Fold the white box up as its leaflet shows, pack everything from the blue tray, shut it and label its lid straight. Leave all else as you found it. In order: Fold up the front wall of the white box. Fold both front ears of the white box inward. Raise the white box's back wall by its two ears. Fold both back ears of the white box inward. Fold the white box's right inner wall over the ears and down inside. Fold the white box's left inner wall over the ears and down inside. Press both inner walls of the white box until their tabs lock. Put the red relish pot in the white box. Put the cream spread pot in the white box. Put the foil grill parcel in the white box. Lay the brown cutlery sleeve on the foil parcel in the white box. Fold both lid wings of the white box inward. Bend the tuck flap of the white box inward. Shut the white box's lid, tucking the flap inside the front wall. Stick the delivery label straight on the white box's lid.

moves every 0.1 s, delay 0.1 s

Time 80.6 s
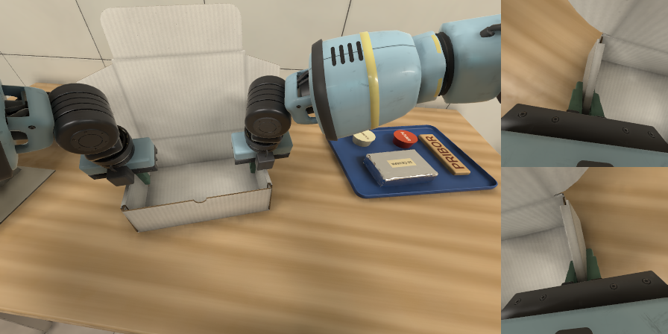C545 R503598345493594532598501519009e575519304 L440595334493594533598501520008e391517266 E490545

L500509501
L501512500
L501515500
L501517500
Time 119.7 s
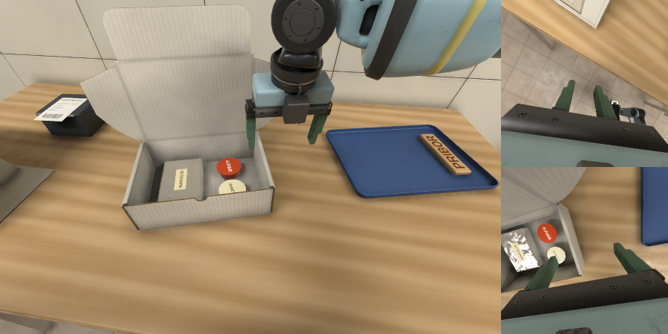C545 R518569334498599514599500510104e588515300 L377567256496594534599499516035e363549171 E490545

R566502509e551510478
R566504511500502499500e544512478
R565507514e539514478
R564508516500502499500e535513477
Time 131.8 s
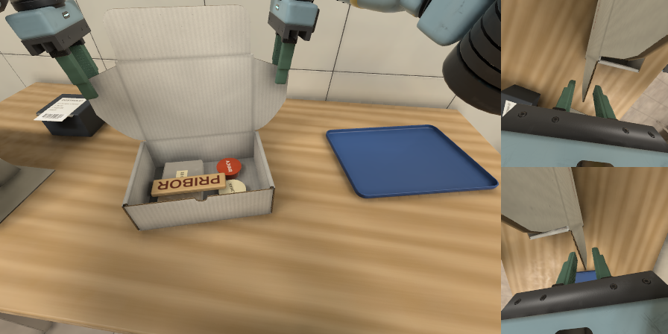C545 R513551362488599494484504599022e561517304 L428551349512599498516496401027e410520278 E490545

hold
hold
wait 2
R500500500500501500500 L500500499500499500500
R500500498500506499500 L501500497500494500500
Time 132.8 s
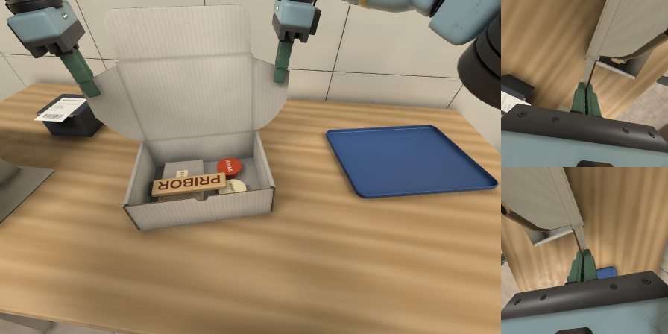C545 R513551360488599497505504600002e567516304 L429551347511599500536496407001e404520275 E490545

R492500481501545499500e516485493 L514499484501455501500e483494487
R489500481502545500500e510486493 L516500485502455501500e487494490
R487501482503545500500e505487494 L518501488503455500500e492493492
R485501484504545501500e498486494 L519501490504455500500e497492495
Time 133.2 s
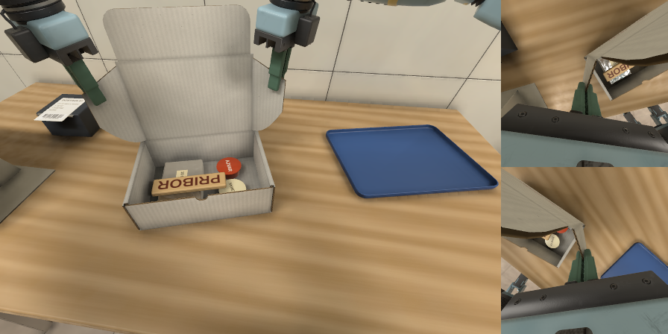C545 R511550352490599506564501577002e575510301 L434551340506599509585500447001e396518270 E490545

R483501486504546502500e492486494 L520502493505454499500e502492499
R483502488505544503500e490486494 L520502494506456498500e504492499
R487504487509535504500e498491496 L517504492510464498500
R492507486513524505500e510500499 L511507489514475499500
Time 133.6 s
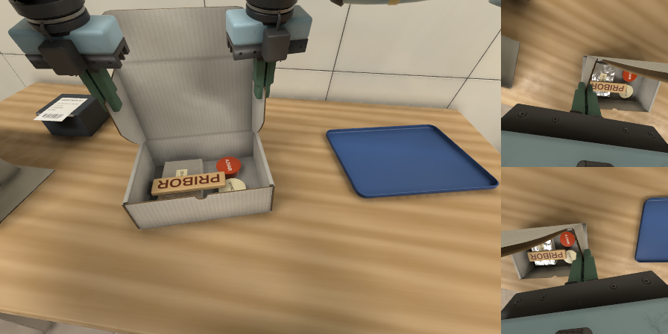C545 R504551345496598517598500521002e572504298 L443552336497598517599501510002e396514268 E490545

R498511483518513505500e520507501 L507511485519487501500
R503515482523504504500e525511501 L503515482523497503500
R506520480527497503500e525509499 L500520479526503506500
R507523480527494501500e518505498 L499523477526506507500
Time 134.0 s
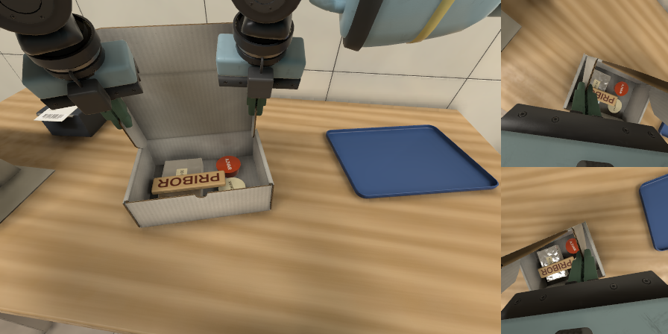C545 R502556338495590543600505500002e580507298 L446557330490590542595496531001e389514262 E490545

R507522483524494500500e509503499 L498522481522506507500
R505520488519495499500 L498519486518505506500
R504515492515497499500 L499515491514504505500
R503511495510499500500 L500510494509503503500
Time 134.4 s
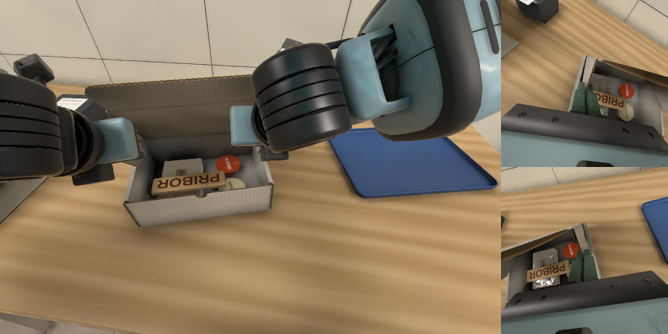C545 R505565331489569572599504512002e585509298 L446566322487568572598497521002e381518257 E490545

R501506497505500500500 L500505496505501501500
R501502499502500500500
L500500500
L500500500
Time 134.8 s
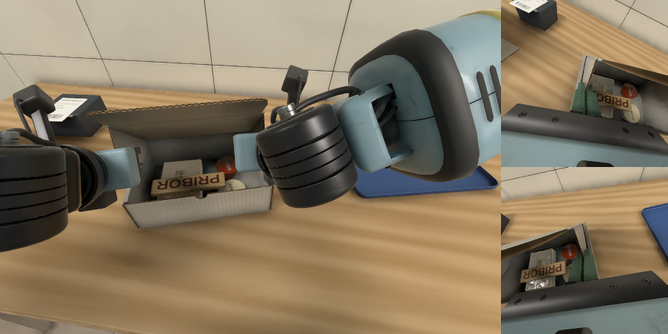C545 R505568329487562578599503514002e584510299 L446569321486561578598498519001e380521258 E490545

R500500501500501500538
hold
hold
hold
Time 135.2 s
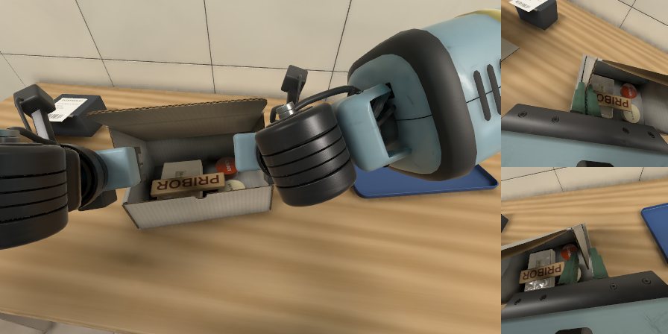C545 R505568330488562578599502513031e584510299 L446569321486562577598498519001e380521257 E490545

hold
hold
R501498498
R503491490499499501500
R505483482497499504500e516501496
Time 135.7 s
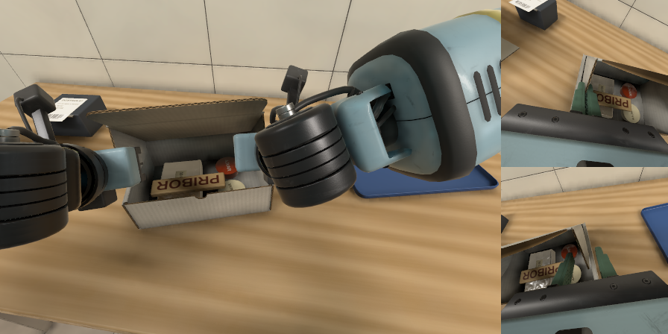C545 R505568329488562578599503513040e584510299 L446569321486562577598498519001e380521257 E490545

R509480482490499510500e533509493
R513482487483500517500e547512487
R517483492476501525500e561517478
R518484494471501531500
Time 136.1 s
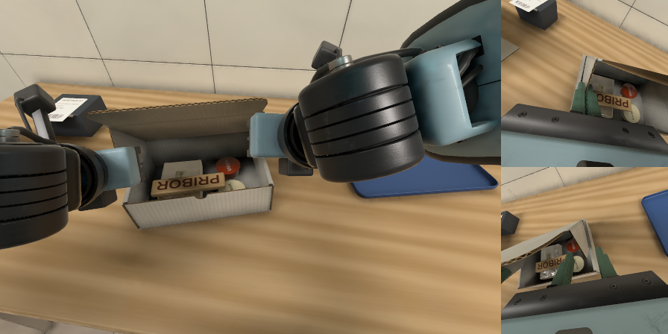C545 R509560323478569569597519512040e597513295 L446569321486562577598498519001e380521257 E490545

R516484496468501534500
R511484498468501535500
R504483500467501535500
R498483501467501535500
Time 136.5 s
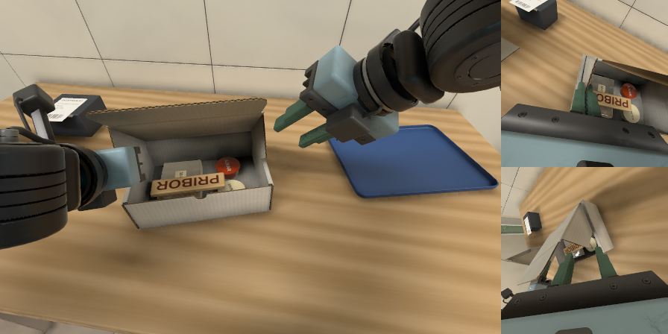C545 R515553320443574536577563492040e620525284 L446569321486562577598498519001e380521257 E490545

R494483502468501535500e514527492
R492483503469501535500e509527494
R490484503470501533500e504527498
R487487502473501529500
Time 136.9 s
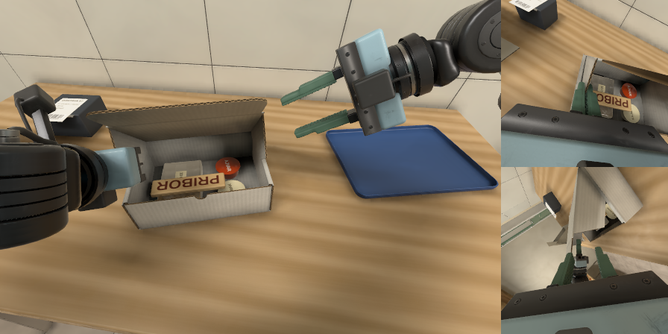C545 R513546321412546507538581455040e627537279 L446569321486562577598498519001e380521257 E490545

R481492502480501521500
R475498501487501513500
R470501499494500507500e481514518
R470503498
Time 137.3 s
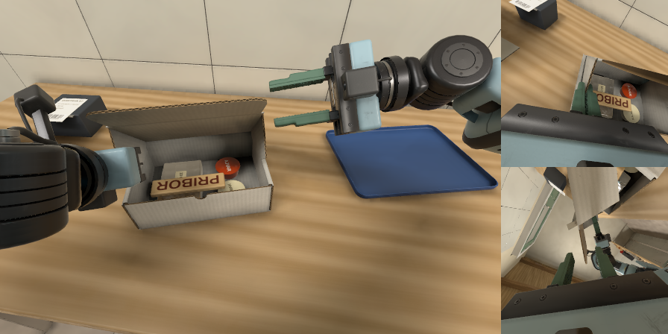C545 R506542322401517499513571431040e624546283 L446569321486562577598498519001e380521258 E490545

R480503499
hold
R500501500
hold
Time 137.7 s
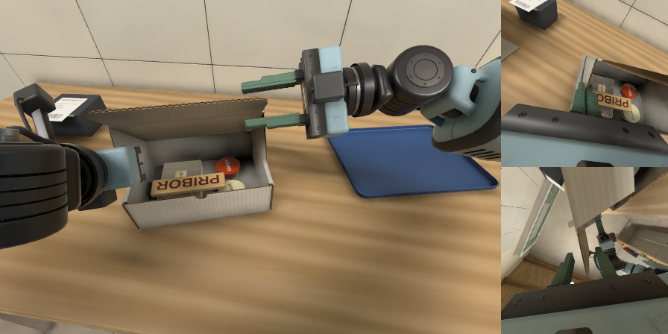C545 R498542322401514499511571430040e619548287 L446569321486562577598498519001e381521257 E490545

hold
hold
R500500500500500500460 L500499502501500500540
L499499503501500500540
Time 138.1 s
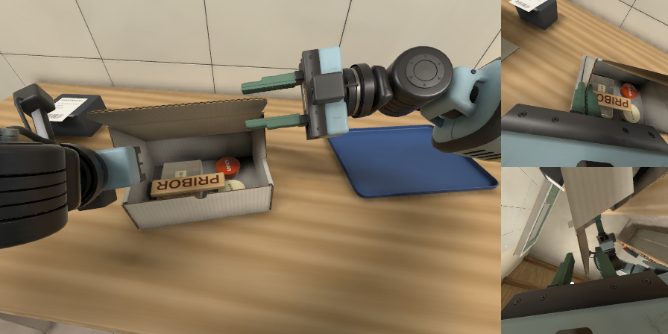C545 R498542322401514499511571430040e619548287 L446569321486562577598498519002e380521257 E490545

L499500502501500500540
R500500500 L499499499500500500540
R500499501499500500500 L499493491500502500540
R499498502498500500500 L496487483499505501531
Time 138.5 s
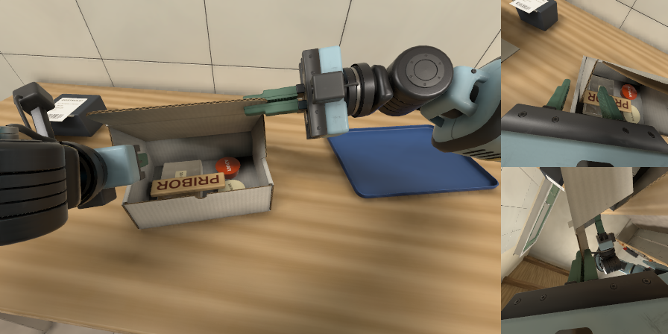C545 R498542322401514499511571430002e619548287 L445568321486562577598498519059e380521257 E490545

R499496504497500499500 L485486481495511502500
R499494506496500499500 L475488485492517502500
R498494507495500499500 L468491489490521502500
R498493507495500499500 L467492493489523503500
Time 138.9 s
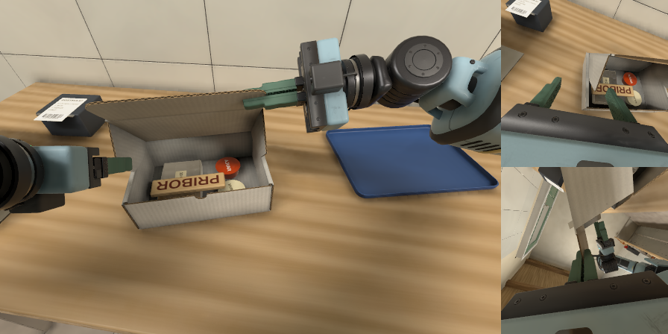C545 R497540324401515498512567427002e618547289 L438563314499568573600502499083e371521244 E490545

R498494506 L473489497488525506500
R499495505501500500500 L483484499487527511500
R500498503509500502500 L496478502487529516500e506495514
R500501501519500504500 L508475504488529520500e516486531
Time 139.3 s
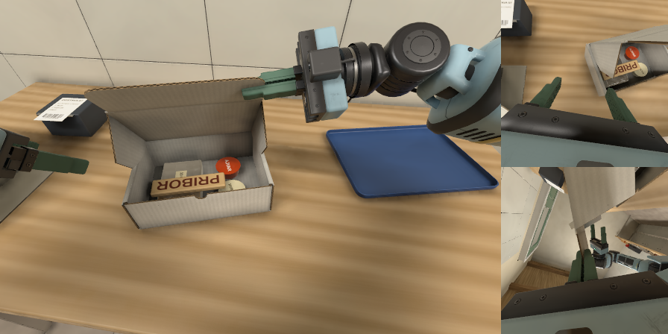C545 R497538326401516498512566426002e616546290 L428557312515581556592509462083e363523229 E490545

R500505499528500505500 L515474505489529523500e525477539
R500508497535500506500 L517472506489529524500e530476541
R501510498539501507500 L519473506489528522500e534480542
R500512499541501507500 L522476506489526520500
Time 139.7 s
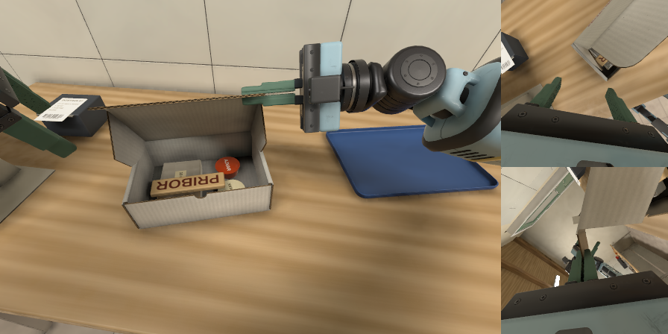C545 R497541325400508503506591460002e617552289 L434545315507593536561524424083e372516244 E490545

R500513501540500506500 L528482508489523516500
R500514501538500506500 L538489510488519510500
R499513502533500505500 L545497511488515505500e547486532
R499510502525501504500 L550503511489512502500e548488528
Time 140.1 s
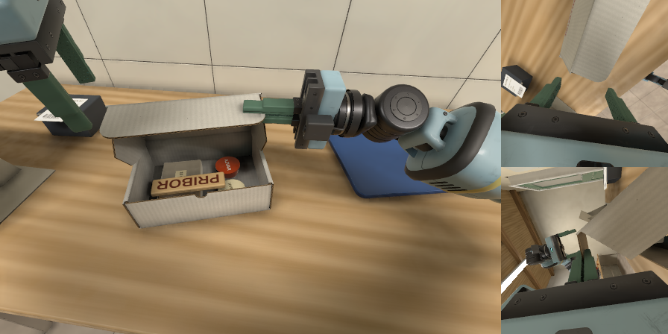C545 R497546325400496504497599515002e615568285 L448538318498598518528518406083e390508260 E490545

R499506499511501502500 L547507510490508500500e544496525
R500504493495501499500 L540512508491505499500e537504522
R501503489484501497500 L531517507494503499500e528507517
R502503487480500497500 L524521505496502499500
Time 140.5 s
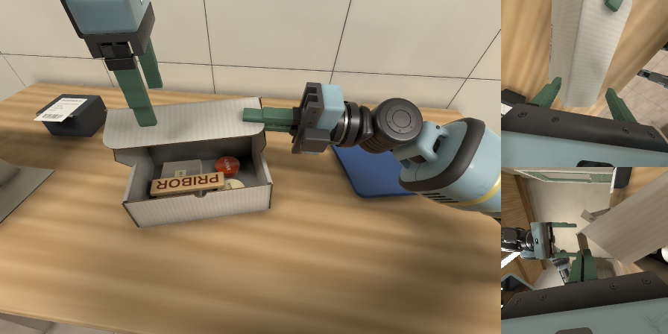C545 R497548324400495504496597523002e614574284 L467542322498600503517504402083e409506271 E490545

R502502489484500497500 L516518503497500499500
L507510502
hold
R500501499500499500500
